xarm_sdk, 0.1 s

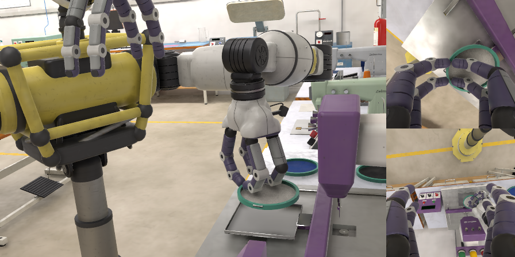R 512 -100 503, 0 0 -100, -45 89 0, 202, tips 29 -117 235, 29 116 235, -29 116 235, -29 -116 235. L 588 198 131, 0 2 -100, 98 -22 0, 2, tips 29 15 209, 29 -13 209, -29 -17 211, -29 14 210. Camera 1337 -556 599, -76 58 -27, 62 78 -9
right.set_servo_cartesian([511.9, -100.1, 503.2, -179.9, -0.1, -153.4])
right.set_gripper_position(850)
right.move_thumb(29.5, -116.6, 234.6)
right.move_index(29.5, 116.4, 234.7)
right.move_middle(-29.5, 116.4, 234.7)
right.move_ring(-29.5, -116.4, 234.7)
left.set_servo_cartesian([587.7, 198.0, 130.6, -179.8, -1.1, 77.2])
left.set_gripper_position(8)
left.move_thumb(29.4, 14.7, 209.5)
left.move_index(29.5, -12.7, 209.4)
left.move_middle(-29.5, -16.9, 210.8)
left.move_ring(-29.5, 14.4, 209.8)

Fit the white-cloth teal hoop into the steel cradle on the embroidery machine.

right.set_servo_cartesian([511.4, -100.2, 503.0, -180.0, 0.0, -153.3])
left.set_servo_cartesian([601.5, 171.9, 123.6, -181.1, 0.0, 77.1])
left.set_gripper_position(0)
left.move_thumb(29.4, 11.5, 208.1)
left.move_index(29.5, -6.9, 206.1)
left.move_middle(-29.5, -2.9, 201.8)
left.move_ring(-29.5, 5.1, 205.1)
